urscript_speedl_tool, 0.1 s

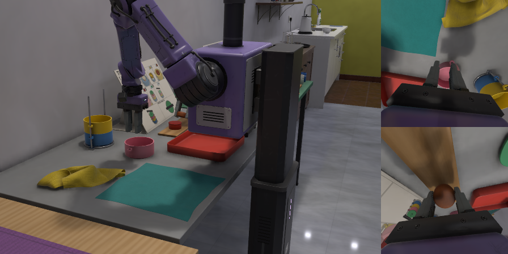R -32 523 1829, -23 87 -44, 87 -1 -49, 48. L -193 445 1383, 0 100 0, -91 0 41, 27. Base. Camera 577, 0 30 95, 100 -1 0

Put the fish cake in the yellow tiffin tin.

speedl(in_tool([0.011, 0.000, -0.030, -0.03, 0.32, 0.12]), a=5) # right
rq_move(129) # right
speedl(in_tool([0.000, 0.000, 0.000, 0.00, 0.00, 0.00]), a=5) # left
rq_move(182) # left
set_base([0.000, 0.000, 0.00])
